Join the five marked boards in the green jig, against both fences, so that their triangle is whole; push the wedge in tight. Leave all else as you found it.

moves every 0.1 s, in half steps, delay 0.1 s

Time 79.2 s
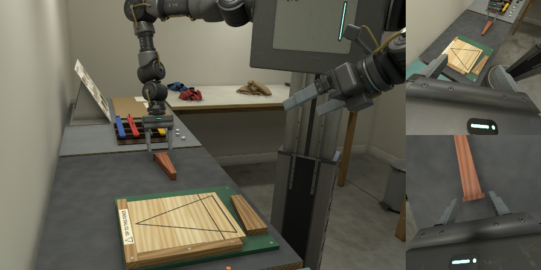C519 R466621549513592463406500466068e444497592 L553544418438558553575522563110e657509393

R500530502
R500520500
R500510500
R502504500
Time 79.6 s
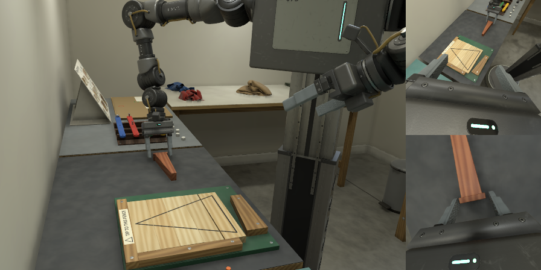C519 R466626549513592463406500466068e443502588 L552544418438558553575522563110e657509393

hold
hold
R500500500
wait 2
R500500498500498500460
R500500498500498500460
R500500498500500500460
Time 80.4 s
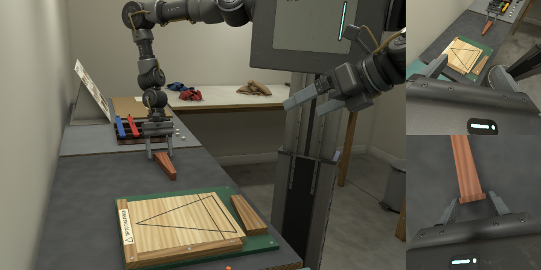C519 R466627549513592463406500465068e443503588 L552544418438558553575522563110e657509393

hold
R500500500500500500460
R500498500500500500490
R500492500500500500490
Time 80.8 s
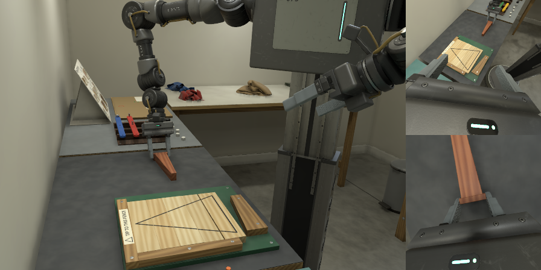C519 R466627549513592463406500465053e443503588 L552544418438558553575522563110e657509393

R500482500498500500490
R500466498
R499456494
R496454474500502500500
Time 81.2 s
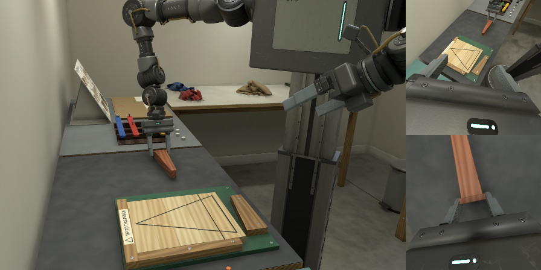C519 R466623549513592463406500465053e443500590 L552544417438558553575522563110e657509393

R493458449
R497466423500504498500
R503474404500506498500
R519482400500506500500
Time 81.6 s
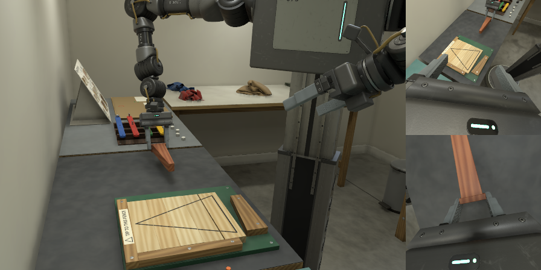C519 R465615540513592463406500467053e444495592 L553544418438558553575522563110e657509393

R536488404498506500500
R560494415498506500500
R578498428498506500500
R590502441e485558439
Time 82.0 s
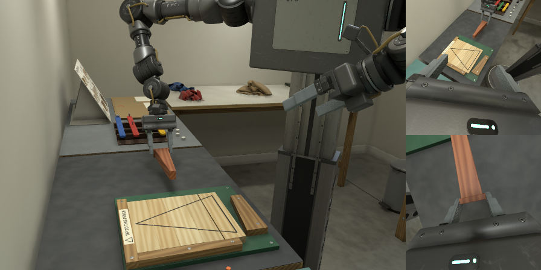C519 R472613520511592463404500471053e441503584 L552544417438558553575522563110e657509393

R596504450498504500500e489564430
R601506455498504500500e496572429
R603510464500504498500e506582428
R600510468e515586434
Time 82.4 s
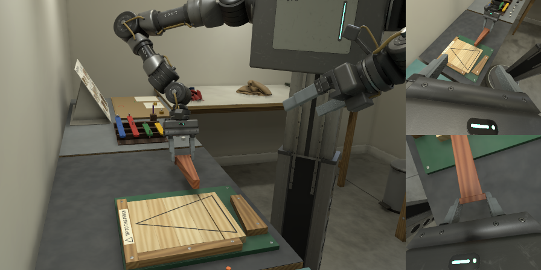C519 R492613509510592462403500475053e439516570 L552544417438558553575522563110e657509393

R592510474498502500500e522584439
R570506481498502500500e524566458
R544504488e520544476
R522500493e511522488
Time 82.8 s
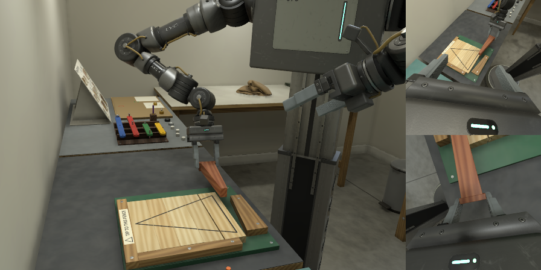C519 R510616504509592462403500476053e442532558 L553544417438558553575522563110e657509393

Re503506495
hold
R500500500500502500500
hold
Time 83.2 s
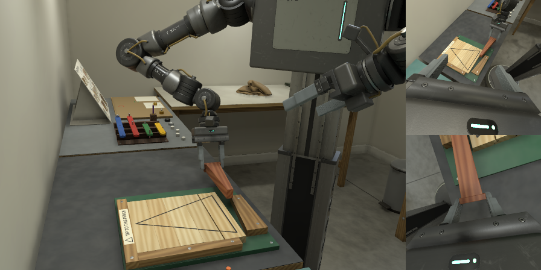C519 R513616503509592461403500476053e443535556 L552544417438558553575522563110e657509393

hold
hold
R500506500
R500516500
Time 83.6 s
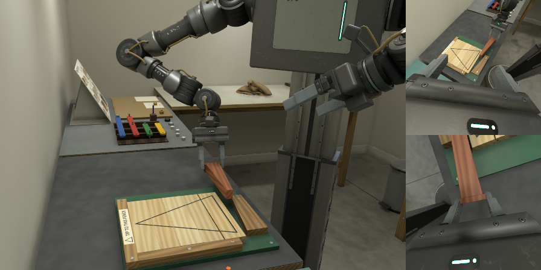C519 R513616503509592462403500477053e444535556 L553544417438558553575522563110e657509393

R500526498502498500500
R499530496
R500526490
R504518484
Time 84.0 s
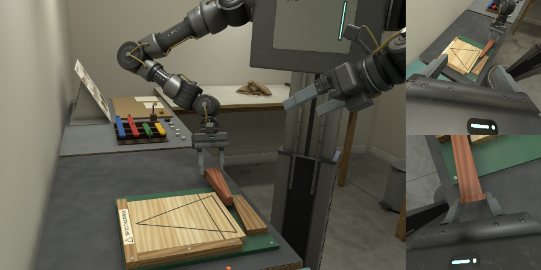C519 R513622502509592463403500476053e445537554 L552544417438558553575522563110e657509393

R505510479
R505506479
R502504484
R502502490
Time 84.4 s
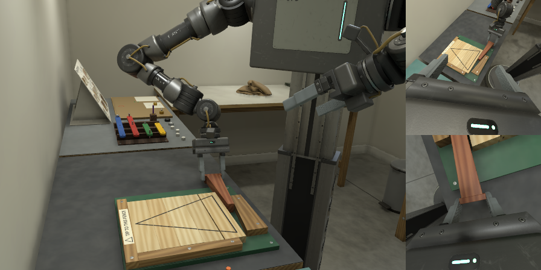C519 R514624498509592463403500476053e445540550 L552544417438558553575522563110e657509393

R501502496
hold
hold
R500500500502500500513
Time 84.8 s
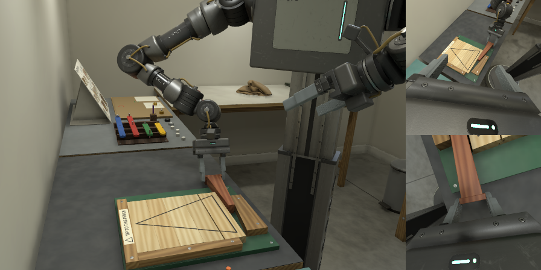C519 R514624497509592462403500476053e446540549 L553544418438558553575522563110e657509393

hold
hold
R499500504
R500498508498500500500
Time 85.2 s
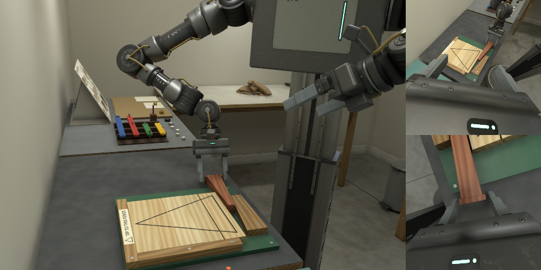C519 R514624497509593463403500477066e446540548 L552544417438558553575522563110e657509393

R499498512
R498496518497500497500
R495496521494500499500
R493496521494502499500
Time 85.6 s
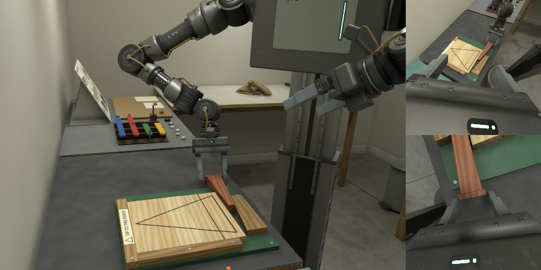C519 R513623500510592461403501476066e446540552 L553544417438558553575522563110e657509393

R496498516
R498498508498500500500
hold
hold
